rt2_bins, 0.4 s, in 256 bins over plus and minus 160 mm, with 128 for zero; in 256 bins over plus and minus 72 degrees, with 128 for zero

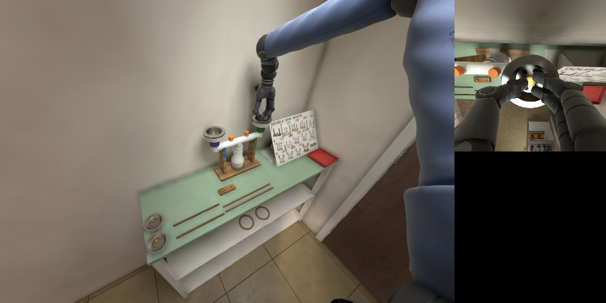R 914 -321 331, 0 0 -100, 33 -94 0, 5, tips 0 -15 177, 15 13 178, -15 13 178. Base. Head -8 38. Camera 143 -17 717, 78 -10 -62, -13 -99 0

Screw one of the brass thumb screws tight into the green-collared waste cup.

0 128 128 128 128 128 120 255 128 132 127 128 124 128 128 124 127 128 128 128 128 128
